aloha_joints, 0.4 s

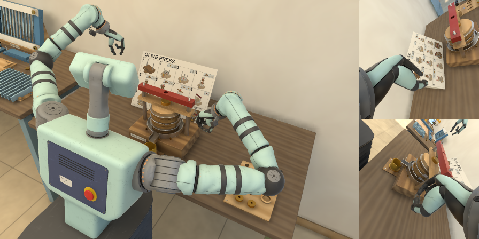R joints 57 80 -18 122 134 -91 13, 438 -214 977, -1 -3 -100, 35 94 -3, 4, tips 15 26 90, 16 49 92, 5 38 54. L joints 100 79 -49 77 144 -104 12, 579 302 1119, -1 0 -100, -65 76 1, 6, tips 13 -26 104, 13 -53 105, 6 -36 62. Torso joints 154. Base. Camera -394 -504 1720, 71 34 -62, 47 -88 5
[1.739, 1.372, -0.856, 1.344, 2.506, -1.817, 0.209, 0.08, 0.013, -0.026, 0.104, 0.013, -0.053, 0.105, 0.006, -0.036, 0.062, 0.990, 1.396, -0.311, 2.132, 2.342, -1.590, 0.227, 0.05, 0.015, 0.026, 0.090, 0.016, 0.049, 0.092, 0.005, 0.038, 0.054, 0.154, 0.000, 0.000, 0.000]

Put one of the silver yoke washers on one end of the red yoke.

[1.739, 1.374, -0.855, 1.345, 2.507, -1.816, 0.209, 0.08, 0.013, -0.026, 0.104, 0.013, -0.053, 0.105, 0.006, -0.036, 0.062, 1.427, 1.196, -0.602, 2.125, 2.217, -1.642, 0.662, 0.00, 0.015, 0.029, 0.089, 0.016, 0.046, 0.090, 0.005, 0.038, 0.054, 0.154, 0.000, 0.000, 0.000]
